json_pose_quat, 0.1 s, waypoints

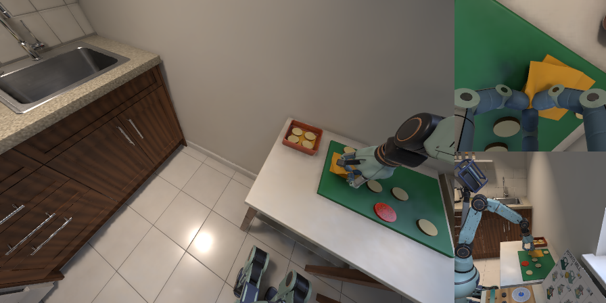R 478 3 50, 22 -1 -98, 98 1 22, 4, tips 0 -11 131, 9 5 132, -8 5 131. Base. Camera 66 246 514, 49 29 -82, 50 -86 0
{"arm": {"position": [0.478, 0.003, 0.050], "rotation": [0.080, 0.699, 0.707, 0.074], "gripper": 0.004, "thumb": [0.000, -0.011, 0.131], "index": [0.009, 0.005, 0.132], "middle": [-0.008, 0.005, 0.131]}, "base": [0.000, 0.000, 0.000]}

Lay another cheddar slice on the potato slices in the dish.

{"arm": {"position": [0.503, 0.019, 0.119], "rotation": [0.203, 0.676, 0.674, 0.218], "gripper": 0.000, "thumb": [0.000, -0.009, 0.130], "index": [0.006, 0.003, 0.130], "middle": [-0.006, 0.004, 0.130]}}
